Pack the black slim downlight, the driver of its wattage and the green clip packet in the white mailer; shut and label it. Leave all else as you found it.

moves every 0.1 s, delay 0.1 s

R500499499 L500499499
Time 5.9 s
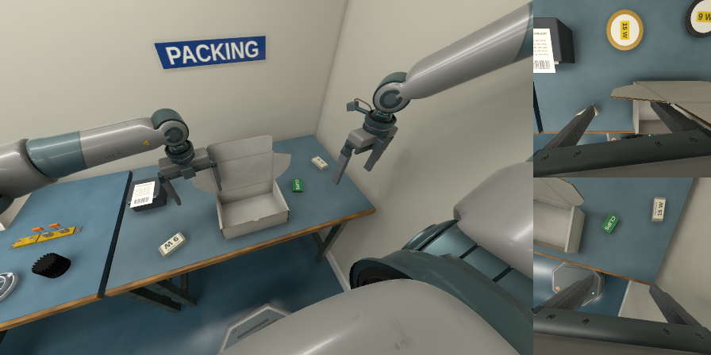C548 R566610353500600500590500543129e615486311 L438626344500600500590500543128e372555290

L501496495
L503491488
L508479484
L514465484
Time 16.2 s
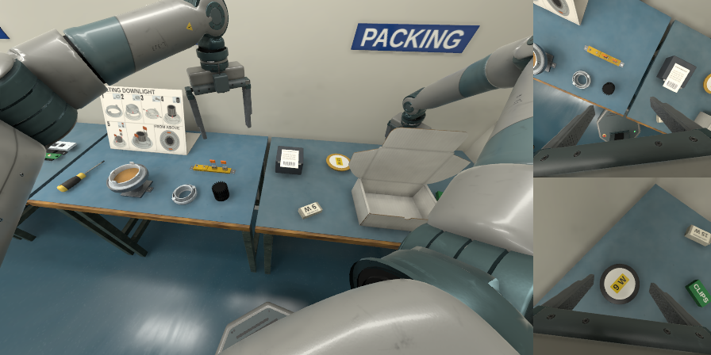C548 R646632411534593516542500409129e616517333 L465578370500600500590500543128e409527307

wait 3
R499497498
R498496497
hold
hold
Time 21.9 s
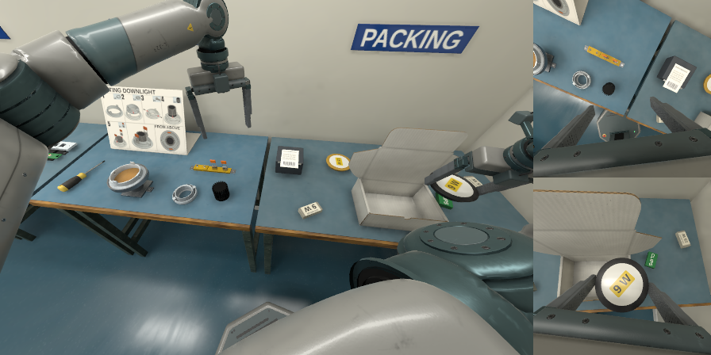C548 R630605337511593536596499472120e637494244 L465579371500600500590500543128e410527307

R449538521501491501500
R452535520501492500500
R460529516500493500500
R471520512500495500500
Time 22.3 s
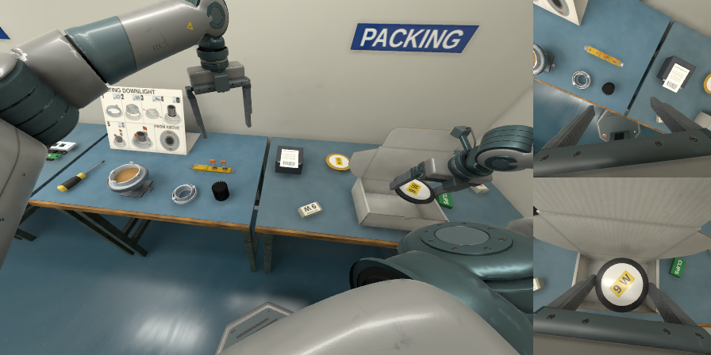C548 R613619345507593537598500483120e644506260 L465578371500600500590500543128e409527307

R482511506500496500500
R491505502501498500500
hold
hold
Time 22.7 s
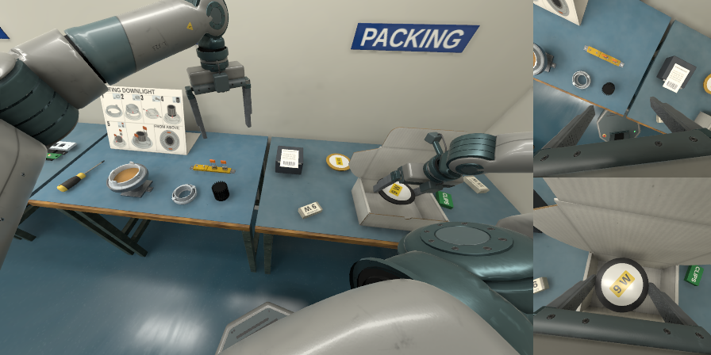C548 R606624348505593537599500488120e647513268 L465578370500600500590500543128e409527307

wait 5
R500498499
hold
hold
hold
R500508499
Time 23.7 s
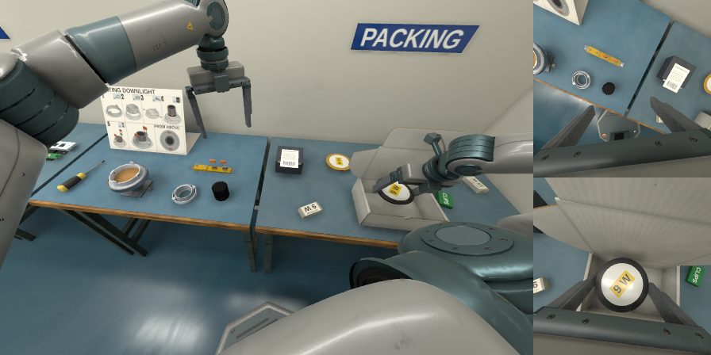C548 R606625348505593537599500488120e647513268 L465578370500600500590500543128e410527307

R500519500
R500532500
R500540500
R500542499
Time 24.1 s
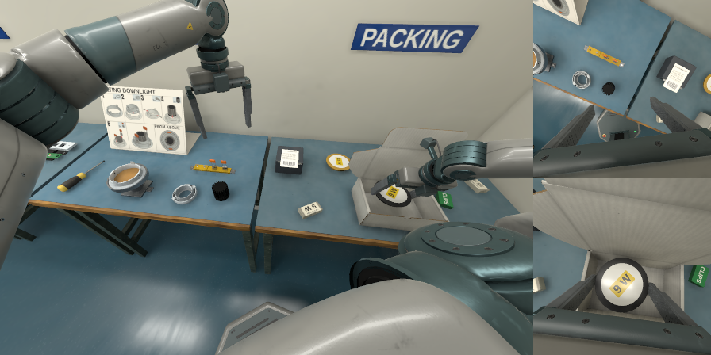C548 R606630349505593538599500488120e648517271 L465578371500600500590500543128e410527307

R499540498
R499534498
R499528498
R500518498
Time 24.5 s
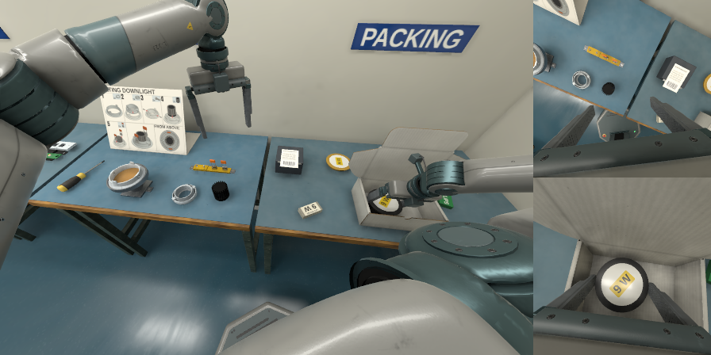C548 R606644349505593538599500488120e649526278 L465578370500600500590500543128e409527307

hold
hold
R500499498500500500510
hold
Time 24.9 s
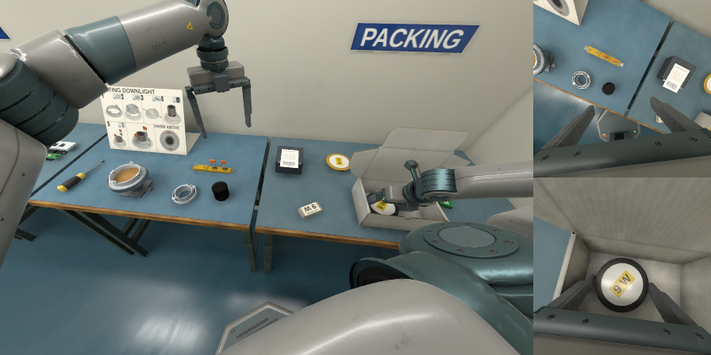C548 R606649348504593538599500488120e649529280 L465578370500600500590500543128e409527307

R500498499
hold
hold
hold
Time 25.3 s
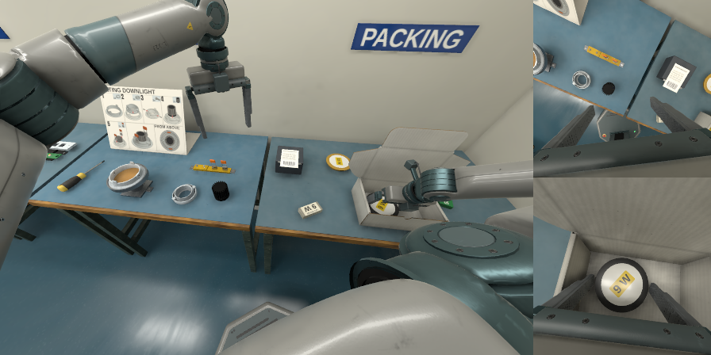C548 R606648349505593537599500488129e649529280 L465578370500600500590500543128e410527307

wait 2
R499491499
R499481499
R499464499e499481483
R499450499500500500460e497472477
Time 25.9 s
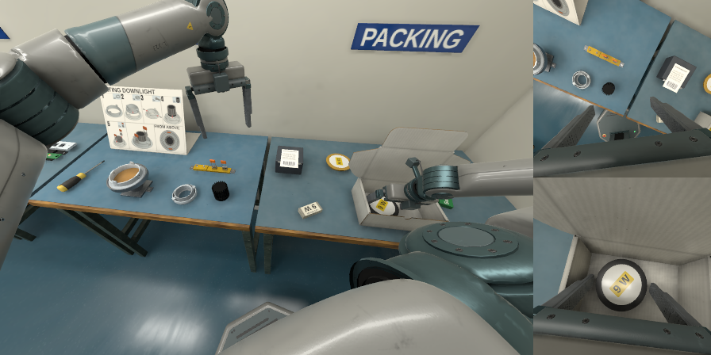C548 R606645349505593537599500488129e649527279 L465578370500600500590500543128e409527307

R496440499499502500460e495468476
R490440501499504501460
R476455504497509502482
R463473508496515504500
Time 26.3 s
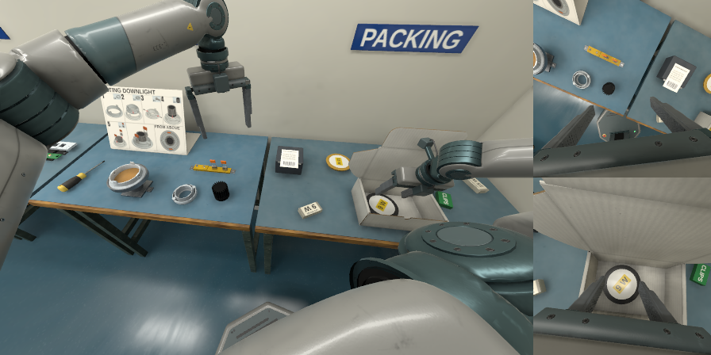C547 R604627349506593536599500485070e648518272 L465578371500600500590500543128e410527308

R454489509494519505500
R452496510494521505500
R449500507493522505500
R445501504494522505500
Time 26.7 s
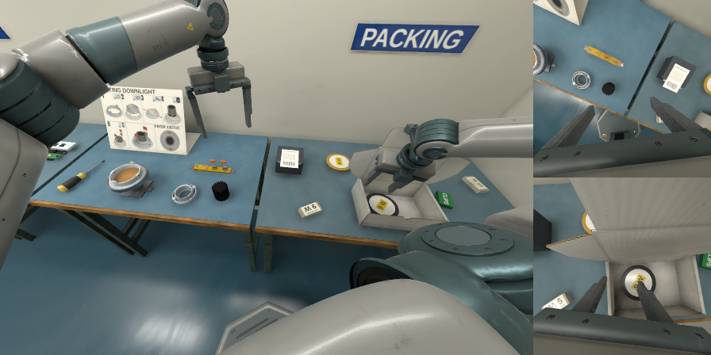C548 R590623352508595529593503464070e648524283 L465579371500600500590500543128e410527307

R446503500494523505500
R449505496494523506500
R452507493494522506500
R452509491494522506500
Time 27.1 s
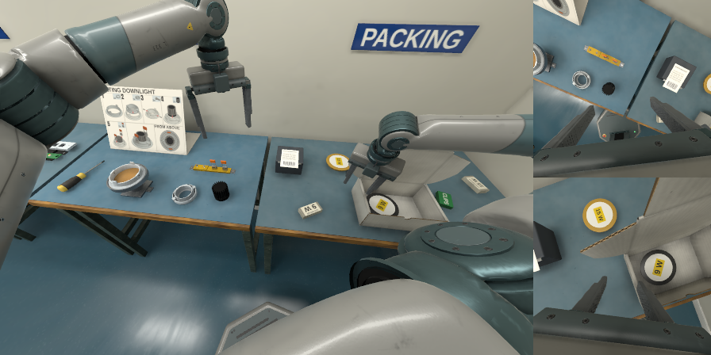C548 R573624352508598519580505441070e644542302 L465578370500600500590500543128e410527307

R452510489493522505500
R453511489493522505500
R453510488493522505500
R454510488494521505500
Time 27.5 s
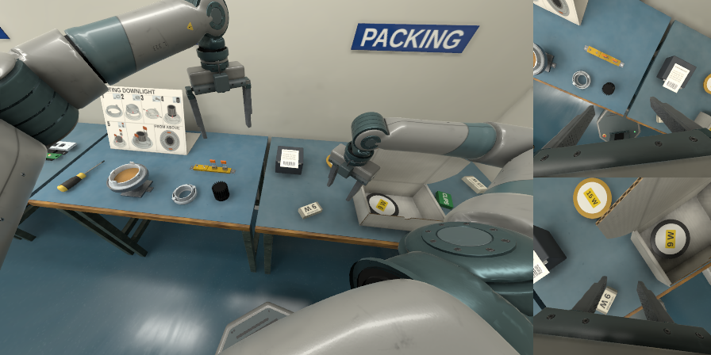C548 R558628349506599510563504422070e636558317 L465578370500600500590500543128e410527307

R453511486494520505500e467535533
R455512486495519504500
R461511487496516504500
R471508490497512503500
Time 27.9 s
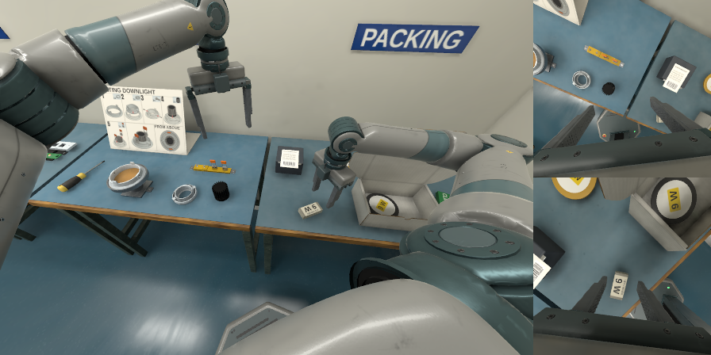C548 R543632345502600502543501410070e626570329 L465579370500600500590500543128e410527307

R483504493
hold
R497500498
hold
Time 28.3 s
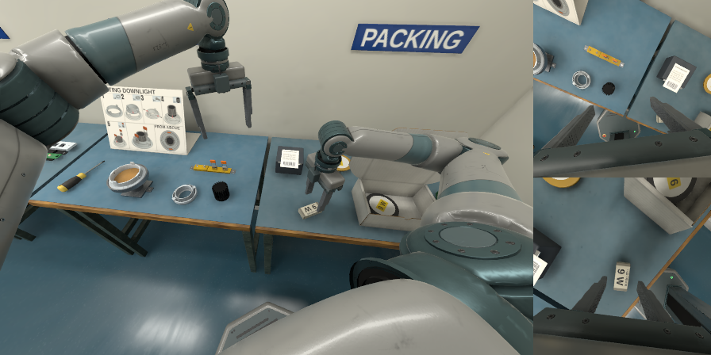C548 R537634343500600500536500407070e621576333 L465579370500600500590500543128e410527307

hold
R499499499
R499504499
R498512498500499500500
R498523498
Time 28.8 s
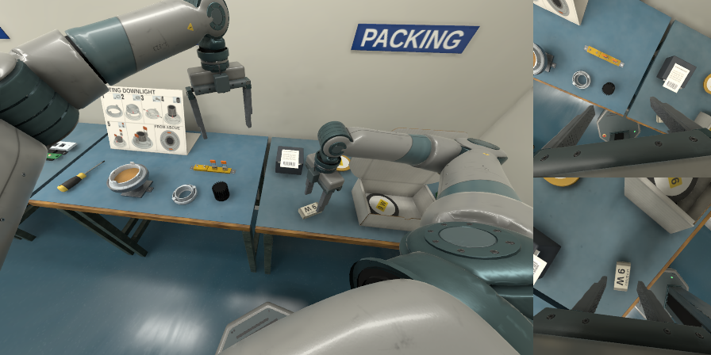C548 R537635344500600500536500407070e620576333 L465579370500600500590500543128e410527307

R498533499500499500500
R499537499
R499535499
R500526499
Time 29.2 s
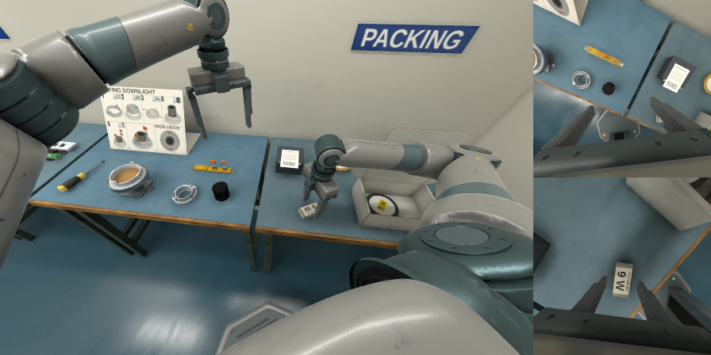C548 R536645344500600500537500407070e620580332 L465579370500600500590500543128e410527307

R500515498
R499506498500499500466
R499500499
R499498499
